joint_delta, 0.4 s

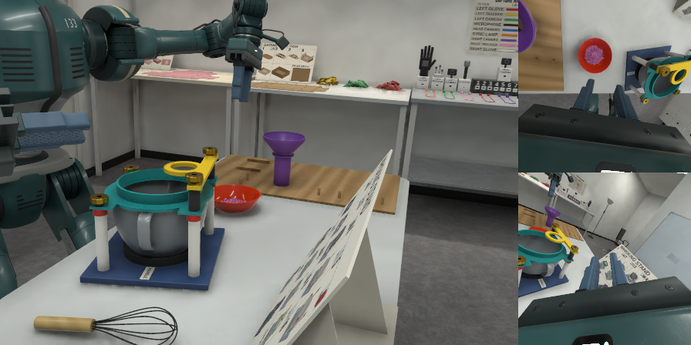R joints 69 57 -68 75 -13 61 -135, 569 -218 307, 24 97 -1, 69 -16 71, 20. L joints 99 86 -79 118 -71 94 -127, 359 340 274, 9 -26 -96, 29 -92 27, 37. Torso joints 348. Base. Camera 1096 -540 439, -58 76 -29, 79 62 4

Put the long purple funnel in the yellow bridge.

R500500505501496500505500 L539747431486487421494500 T498
